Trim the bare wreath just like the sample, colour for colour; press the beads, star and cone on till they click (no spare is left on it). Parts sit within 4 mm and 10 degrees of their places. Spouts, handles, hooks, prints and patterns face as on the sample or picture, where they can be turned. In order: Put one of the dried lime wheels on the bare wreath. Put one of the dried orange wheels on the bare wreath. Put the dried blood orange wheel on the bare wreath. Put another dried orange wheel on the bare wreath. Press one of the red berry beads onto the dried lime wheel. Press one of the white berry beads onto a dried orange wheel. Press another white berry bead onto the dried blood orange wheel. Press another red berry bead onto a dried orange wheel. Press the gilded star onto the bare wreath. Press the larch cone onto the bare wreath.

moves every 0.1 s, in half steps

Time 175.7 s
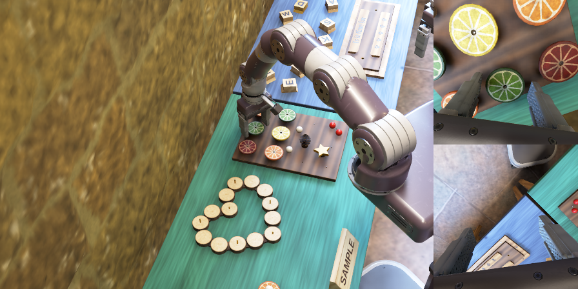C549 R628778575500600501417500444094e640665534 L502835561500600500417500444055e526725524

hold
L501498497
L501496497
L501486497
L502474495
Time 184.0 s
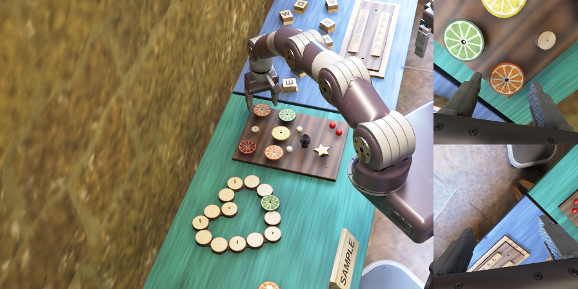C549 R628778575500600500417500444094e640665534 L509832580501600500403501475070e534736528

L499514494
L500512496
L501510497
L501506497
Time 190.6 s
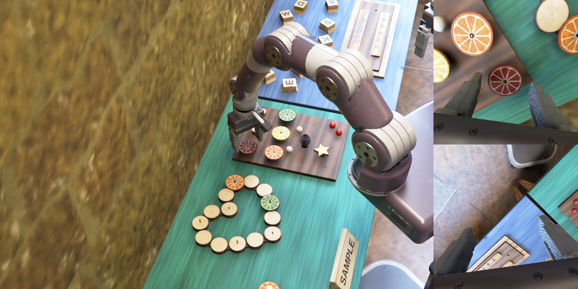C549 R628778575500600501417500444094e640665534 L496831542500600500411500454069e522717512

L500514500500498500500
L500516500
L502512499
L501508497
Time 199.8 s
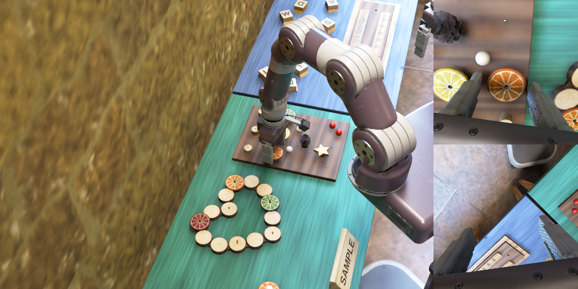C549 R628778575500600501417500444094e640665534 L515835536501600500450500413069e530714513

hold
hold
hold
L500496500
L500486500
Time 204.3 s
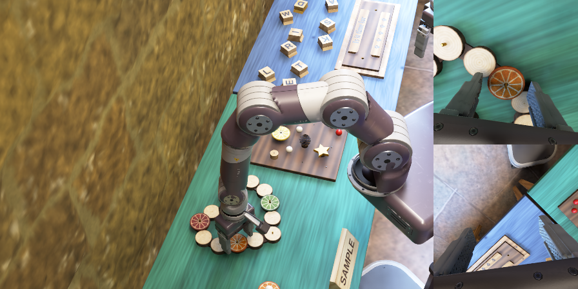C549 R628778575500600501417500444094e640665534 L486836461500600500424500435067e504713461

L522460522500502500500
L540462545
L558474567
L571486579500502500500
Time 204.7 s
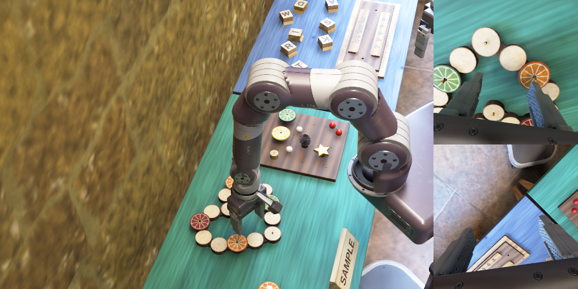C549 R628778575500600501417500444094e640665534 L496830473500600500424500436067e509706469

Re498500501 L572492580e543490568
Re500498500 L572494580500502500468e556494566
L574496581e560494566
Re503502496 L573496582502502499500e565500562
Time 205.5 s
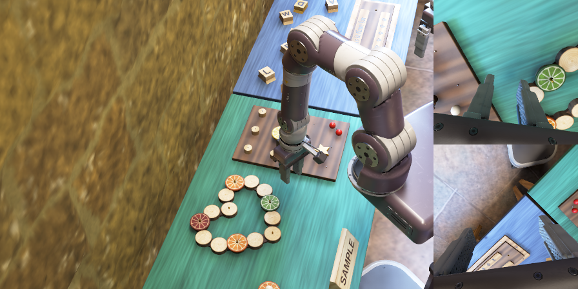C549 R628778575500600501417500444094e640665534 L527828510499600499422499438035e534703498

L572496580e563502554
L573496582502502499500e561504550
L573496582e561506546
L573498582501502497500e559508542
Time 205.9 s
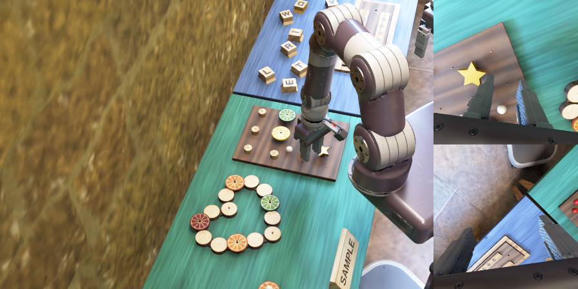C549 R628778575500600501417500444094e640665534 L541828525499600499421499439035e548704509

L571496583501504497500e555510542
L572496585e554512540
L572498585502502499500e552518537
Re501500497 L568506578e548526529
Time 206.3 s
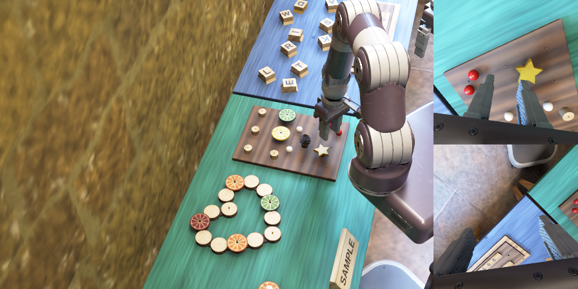C549 R628778575500600501417500444094e640665534 L558827546499600499420499441035e561706517

L558514567
L542520548504502498500
L524524526
L509518509
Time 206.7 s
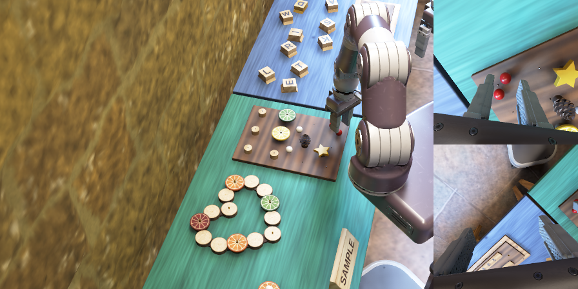C549 R628778575500600500417500444094e640665534 L566832555500600500419499441035e567713522

L501508502
hold
hold
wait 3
L498498496
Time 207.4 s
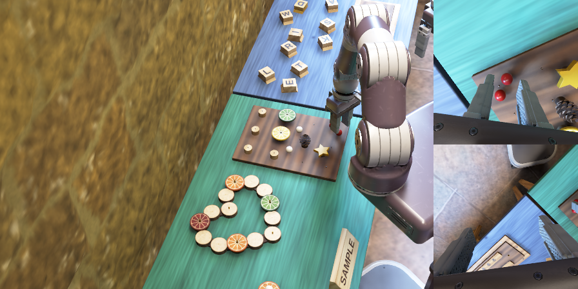C549 R628778575500600500417500444094e640665534 L566832556500600500419500441035e567714523

hold
hold
hold
L496508497
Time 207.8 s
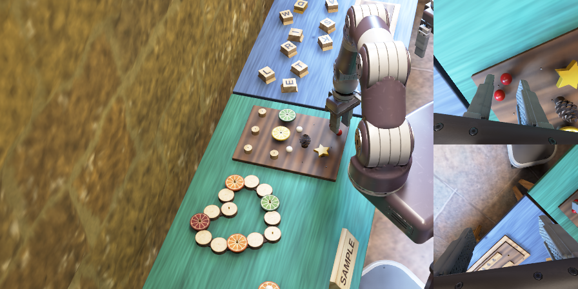C549 R628778575500600500417500444094e640665534 L566832555500600500419500441035e567714523

L496518497
L498522496
L499520498
L499514498500500500500
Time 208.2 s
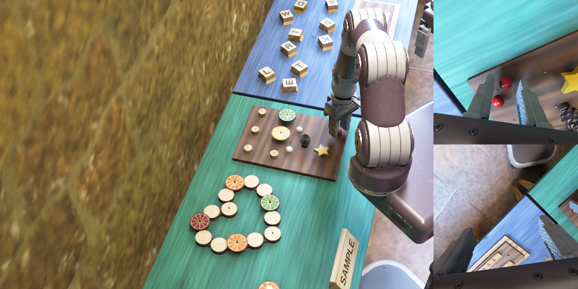C549 R628778575500600500417500444094e640665534 L565837556500600500419500441035e567718524

L500510496
L501504497
hold
L499500498
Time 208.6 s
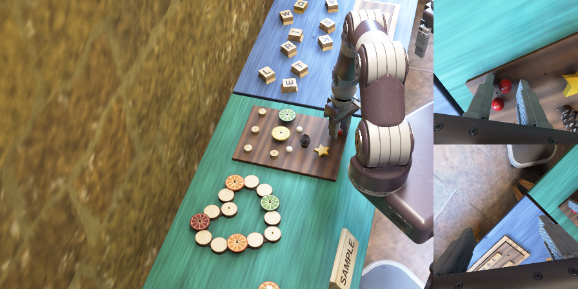C549 R628778575500600500417500444094e640665534 L566838555500600500419500441035e567719524

L499500498500500500465
hold
hold
hold
L499496498
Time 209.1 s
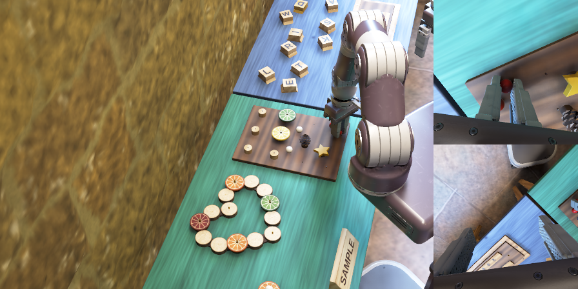C549 R628778575500600500417500444094e640665534 L565839555500600500419500441018e567720525

L499486498
L497474495
L486464480
L471460465
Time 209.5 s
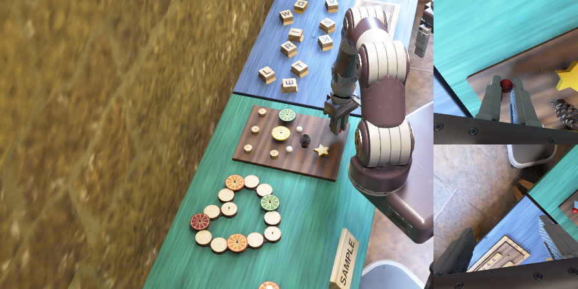C549 R628778575500600500417500444094e640665534 L564834554500600500419500441018e566715523

L452468446
L437478429
L431488421
L430494419
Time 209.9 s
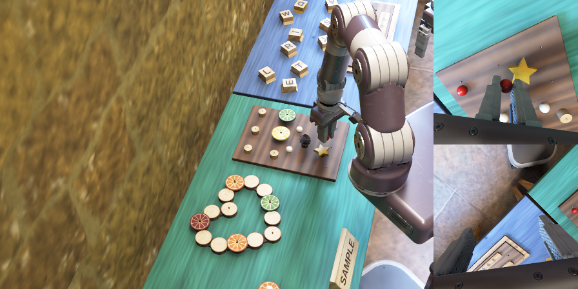C549 R628778575500600500417500444094e640665534 L554829542500600500419501441018e556707516

L430496419
L430496419
L432496418
L430494419500500500500
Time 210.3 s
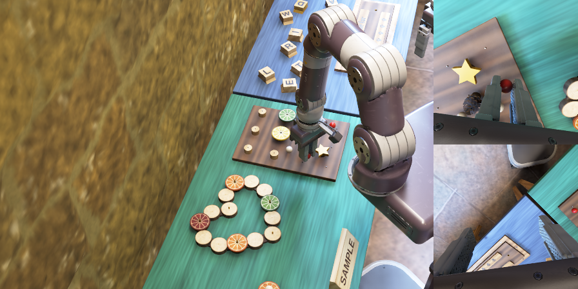C549 R628778575500600500417500444094e640665534 L536828523500600500419500441018e544704507

L429494421
L429496421
L432498418
L433502420
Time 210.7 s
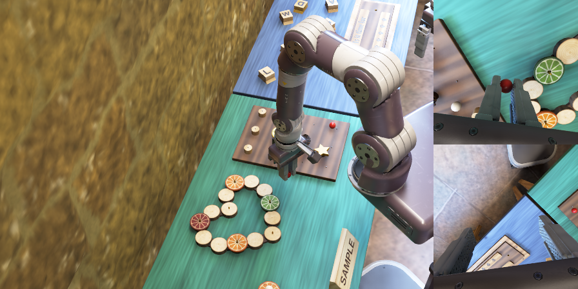C549 R628778575500600500417500444094e640665534 L520827506501600501419501441018e530702495

L440510429
L451518442
L470522462
L485520483
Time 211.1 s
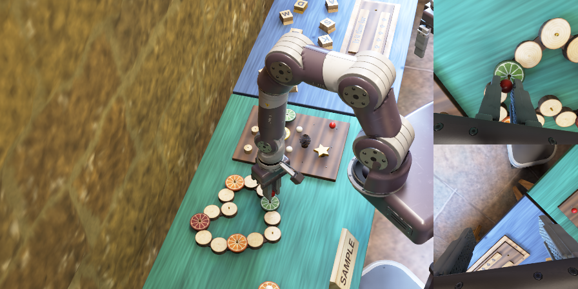C549 R628778575500600501417500444094e640665534 L510831493501600500419501441018e521706487

L496512493
hold
hold
L500498500
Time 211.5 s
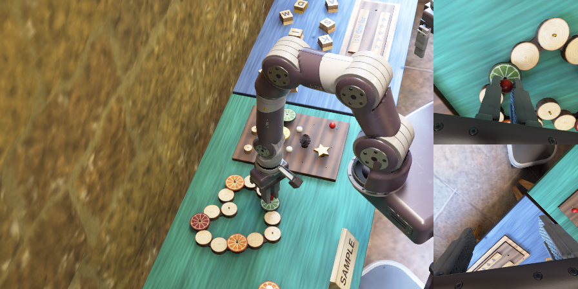C549 R628778575500600501417500444094e640665534 L509833493500600500419500441018e520707486

hold
hold
L501502502
L499506503
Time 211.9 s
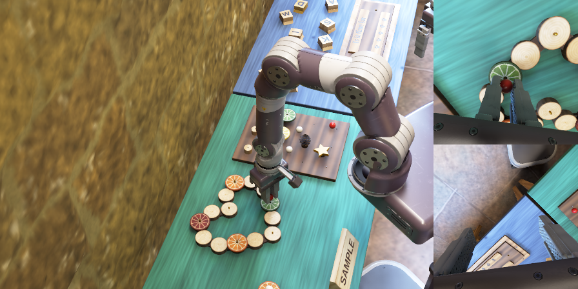C549 R628778575500600501417500444094e640665534 L509833493500600500419500441018e520708487

L499510503
L502512499
Re500498500 L502516499e504518498
L501518497e504518498
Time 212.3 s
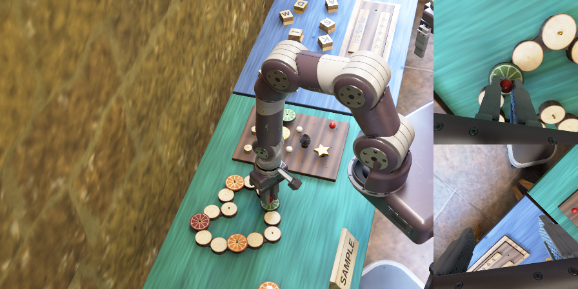C549 R628778575500600501417500444094e640665534 L509836493500600500419500441018e519710487

Re501500497 L501520497e502522499
Re499498498 L502518499e502518499
L501520497e496518502
L501522497e493522504
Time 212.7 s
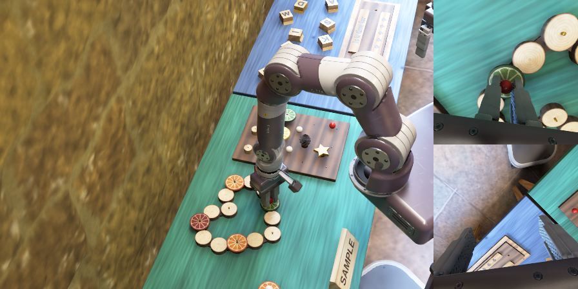C549 R629778575500600501417500444094e640665534 L509838493500600500419500441018e520713487

Re501500497 L501522497e496520502
L501518497
L501508497
L501498497
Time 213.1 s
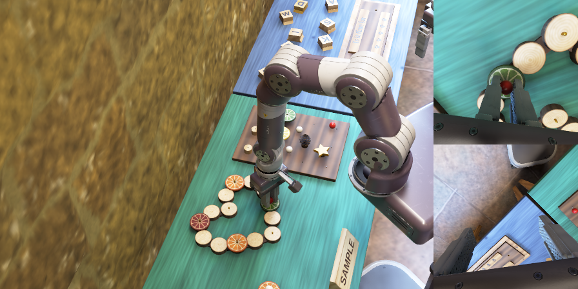C549 R628778575500600501417500444094e640665534 L509838493500600500419500441018e520713487

L501488497
L502480499
L502484499
hold
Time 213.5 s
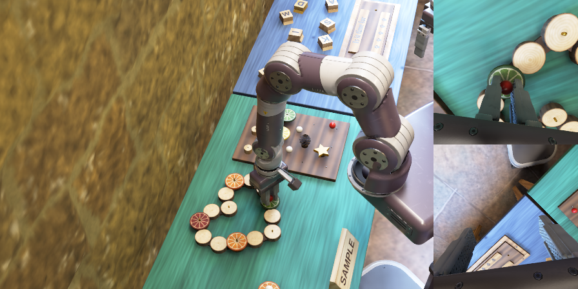C549 R628778575500600501417500444094e640665534 L509836493501600500419501441018e521711486

hold
hold
L501506497
L501512497
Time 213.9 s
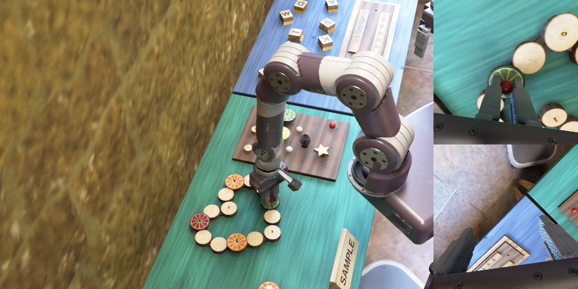C549 R628778575500600501417500444094e640665534 L509837493501600500419501441018e521711486

L502508499
L502502499500500500512
hold
hold
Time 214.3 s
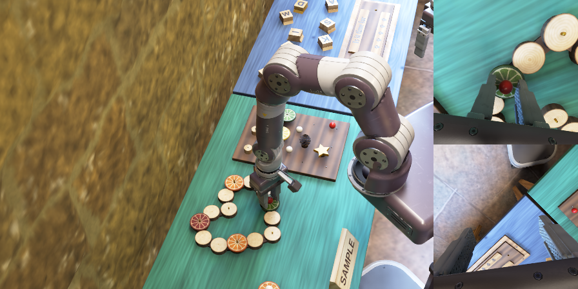C549 R628778575500600501417500444094e640665534 L509838493501600500419500441030e520713487

hold
L502496499
L502486499
L500474500
L502460504
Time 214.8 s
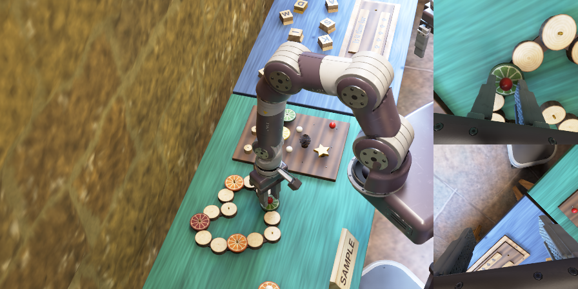C549 R628778575500600501417500444094e640665534 L509836493501600500419500441030e521710486

L507450510
L516456537500504500500
L526468565500506500505
L534480586500508500500
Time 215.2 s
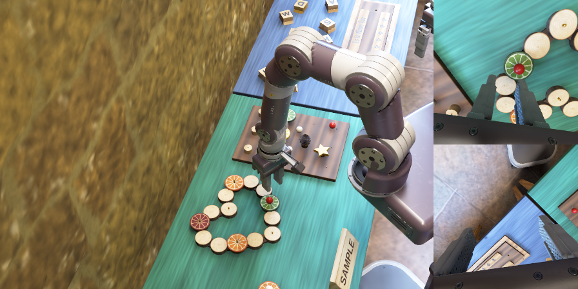C549 R628778575500600501417500444094e640665534 L512826501500600500418500443031e528702490

L539490595500508500500
L540496597500508500500
L541496596502510499500
L541496596502510499500
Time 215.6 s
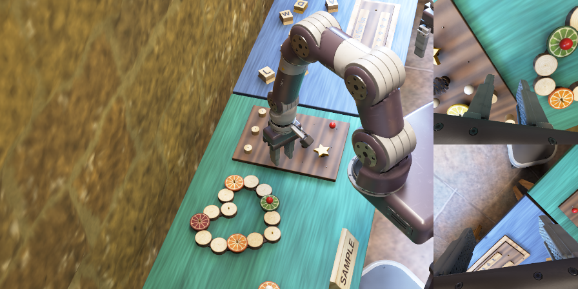C549 R628778575500600501417500444094e640665534 L520824523499600499414499449035e537703502

L540498594502508499500
L540498597502508499500
L540498597502508499500
L540504597502508499500
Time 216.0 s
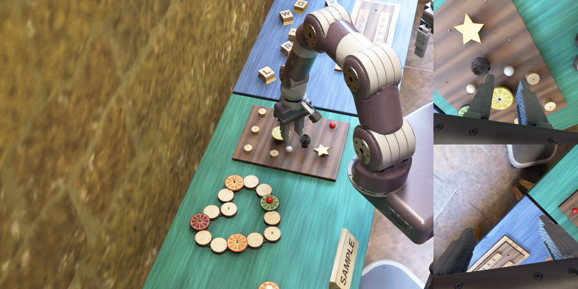C549 R628778575500600501417500444094e640665534 L529823544499600499411499454035e544707512

L537510591504508498500
L530524568504506498500
L520536544502504499500
L511536521
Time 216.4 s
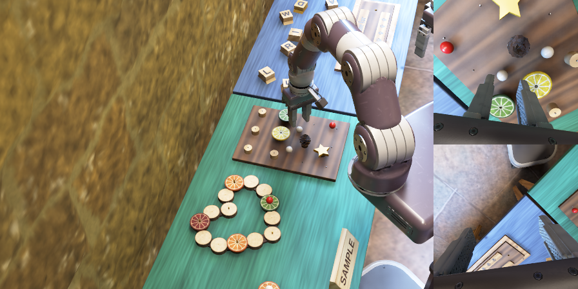C549 R628778575500600501417500444094e640665534 L536828560500600499409500459035e548715521

L503528505502502499500
L499514498
hold
hold
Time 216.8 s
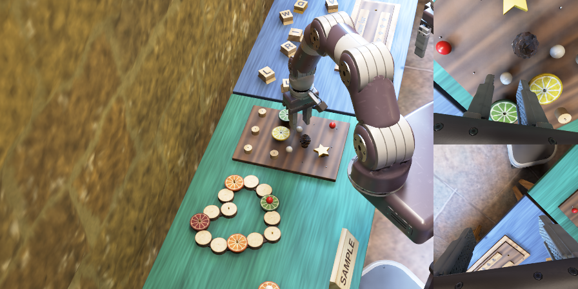C549 R628778575500600501417500444094e640665534 L536832560500600500409500459035e548719522

hold
L499510498
L498520496
L498522496
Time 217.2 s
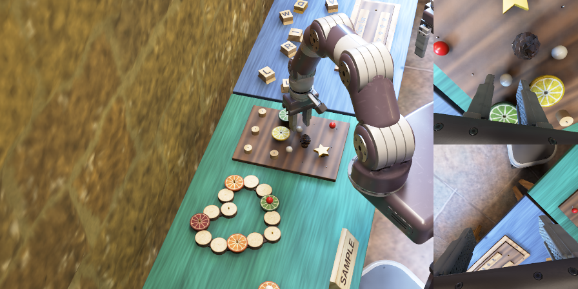C549 R628778575500600500417500444094e640665534 L536835560500600500409500459035e548721523

L501520497
L501514497
L501508497
L499504498
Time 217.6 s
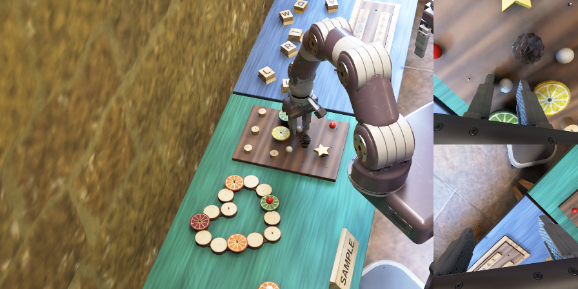C549 R628778575500600500417500444094e640665534 L536838560500600500409500459035e548724523

hold
hold
L501498497500500500465
hold
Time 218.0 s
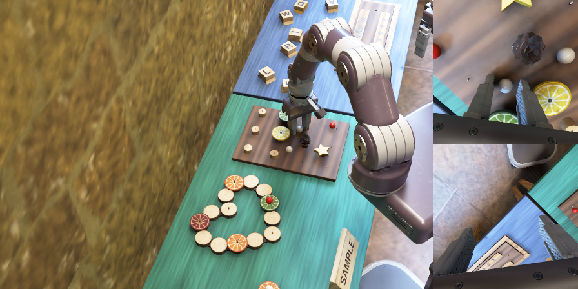C549 R628778575500600500417500444094e640665534 L536839560500600500409500459031e548724524

hold
hold
hold
L501486497
L498472496
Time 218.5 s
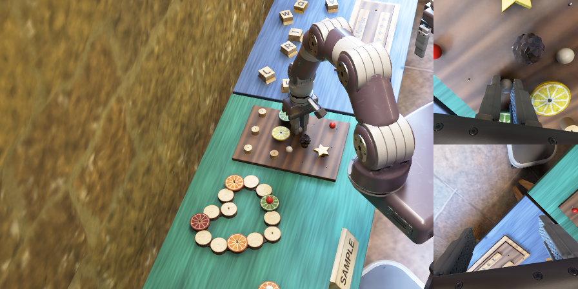C549 R628778575500600500417500444094e640665534 L536838560500600500409500459018e548723523

L490460489
L480454479
L459460458
L435472438
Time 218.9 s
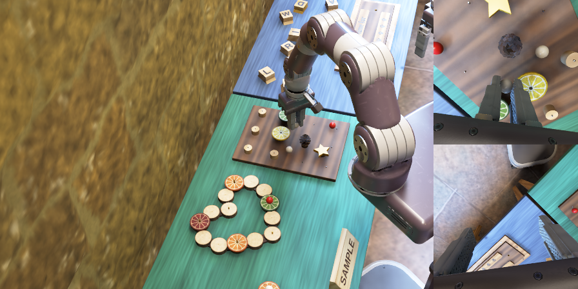C549 R628778575500600500417500444094e640665534 L532830557500600500409500459018e545715519

L424484429
L422492425
L422496425
L422494425
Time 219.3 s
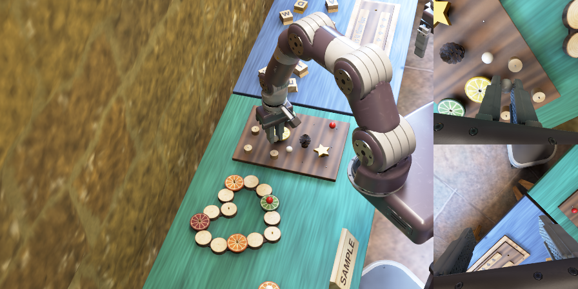C549 R628778575500600500417500444094e640665534 L514827540501600500409501459018e534710510

L421496423
L421496423
L422498425
L423502427
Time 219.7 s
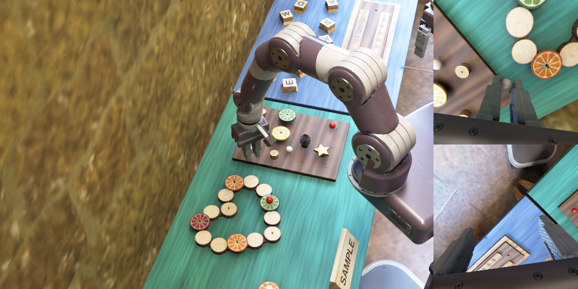C549 R628778575500600500417500444094e640665534 L496826523501600500409501459018e522709499

L432514436
L446524451
L470528471
L490526489
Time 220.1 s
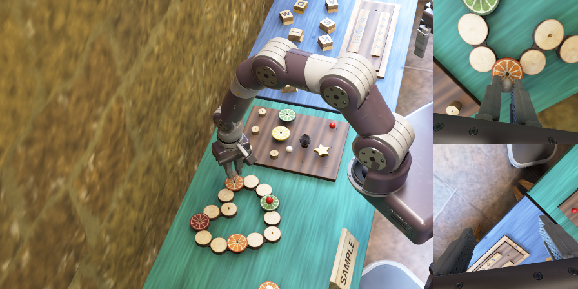C549 R628778575500600501417500444094e640665534 L484830512501600500409500459018e514714493

L501514497500500500500
hold
hold
hold
hold
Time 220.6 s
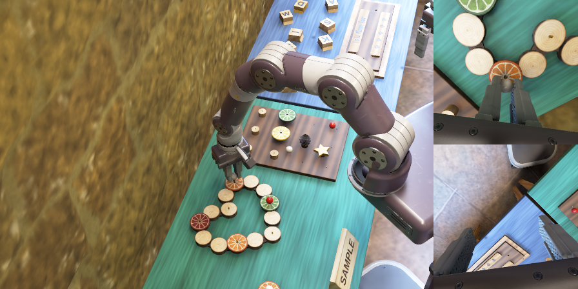C549 R628778575500600501417500444094e640665534 L484832512501600500409500459018e514716494

L502500499
hold
L503500501
hold
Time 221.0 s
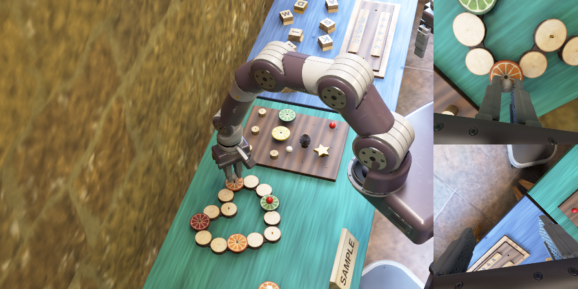C549 R628778575500600501417500444094e640665534 L484833513501600500409500459018e514716494

hold
hold
L503502496
L502506495
L502510495
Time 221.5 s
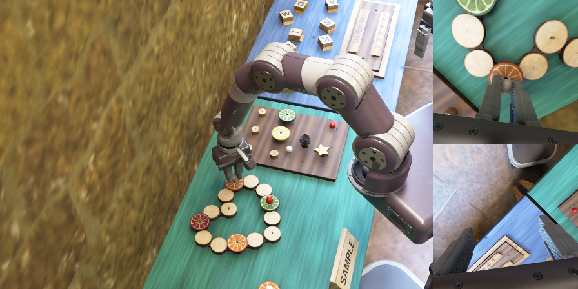C549 R628778575500600501417500444094e640665534 L485834512501600500409501459018e513717494

L501512497
L502514499
L502518499
L502518499
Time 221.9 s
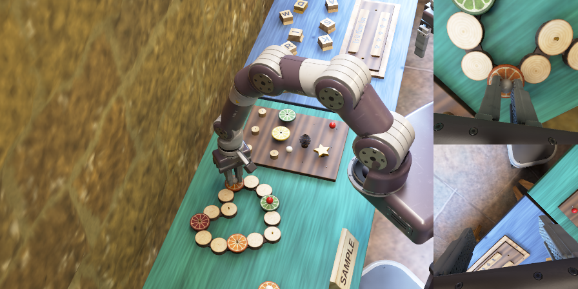C549 R628778575500600501417500444094e640665534 L485837512501600500409500459018e513719494

L502520499
L502524499
L501528497
hold
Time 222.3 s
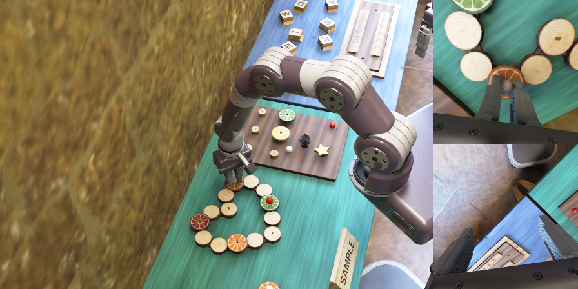C549 R629778575500600501417500444094e640665534 L485838512500600500409500459018e512721494

L501520497
L501510497
L501500497
L501490497
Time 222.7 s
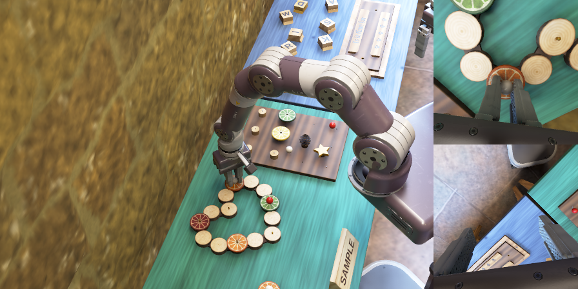C549 R628778575500600500417500444094e640665534 L484838512500600500409500459018e513720494

L501482497
L504484498
hold
hold
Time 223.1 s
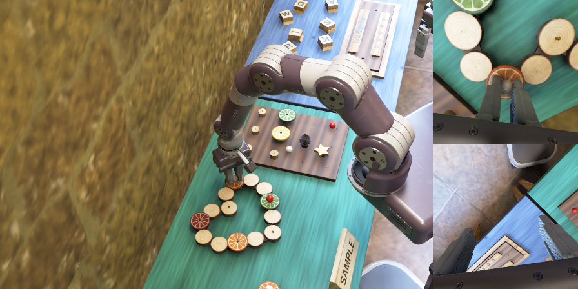C549 R628778575500600501417500444094e640665534 L485836512501600500409501459018e513718494

hold
L499506498
L501512497
L504508498
